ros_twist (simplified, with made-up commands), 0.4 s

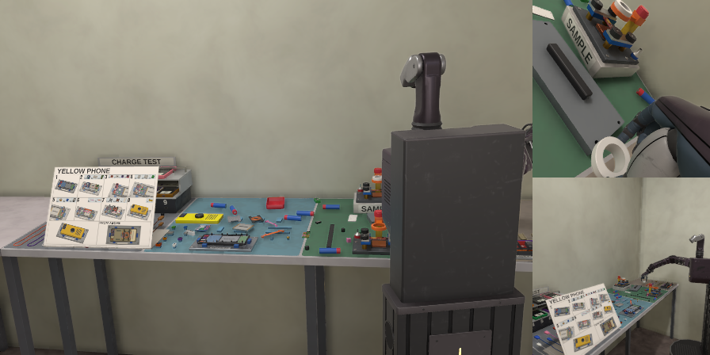R 594 -294 75, 1 0 -100, 97 23 1, 25, tips 13 12 105, 12 64 106, 5 37 60, -8 34 53, -18 33 49. Base. Camera -1104 437 669, 96 -6 -26, -8 -100 -5

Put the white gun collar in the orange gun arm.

twist: {linear: {x: -0.176, y: 0.199, z: 0.045}, angular: {x: -0.01, y: -0.02, z: 0.11}}
gripper: {position: 0.022}
thumb: {thumb_x: 0.000, thumb_y: 0.000, thumb_z: 0.000}
index: {index_x: 0.000, index_y: 0.000, index_z: 0.000}
middle: {middle_x: 0.000, middle_y: 0.000, middle_z: 0.002}
ring: {ring_x: 0.000, ring_y: 0.000, ring_z: 0.000}
little: {little_x: 0.000, little_y: 0.000, little_z: 0.000}
cmd_vel: {linear: {x: 0.000, y: 0.000}, angular: {z: 0.000}}
